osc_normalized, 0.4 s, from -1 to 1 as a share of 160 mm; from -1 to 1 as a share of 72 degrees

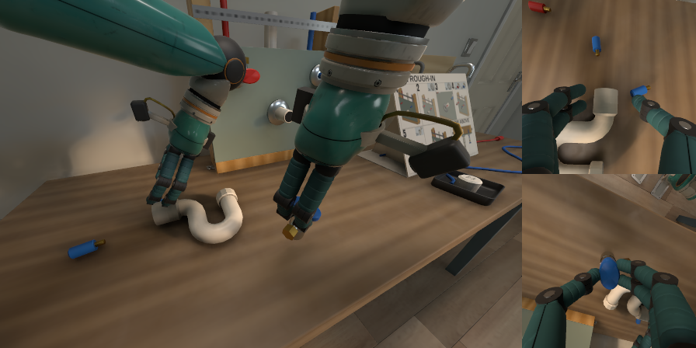R 354 -122 117, 20 4 -98, -56 82 -8, 18, tips 0 -18 145, 12 16 147, -12 17 146. L 505 93 85, -4 57 -82, 98 18 8, 59, tips 0 39 145, 12 -38 147, -12 -37 146. Base. Head -14 30. Camera 196 -22 266, 84 -21 -50, -24 -97 0

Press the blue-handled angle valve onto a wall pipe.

[0.441, -0.360, 0.139, 0.202, -0.233, -0.367, 0.95, 0.000, 0.001, 0.008, 0.000, -0.007, 0.000, 0.000, 0.000, 0.000, 0.000, 0.000, 0.000, 0.000, 0.000, 0.000, 0.06, 0.000, 0.000, 0.000, 0.000, 0.000, 0.000, 0.000, 0.000, 0.000, 0.000, 0.000, 0.000, 0.000, 0.000]
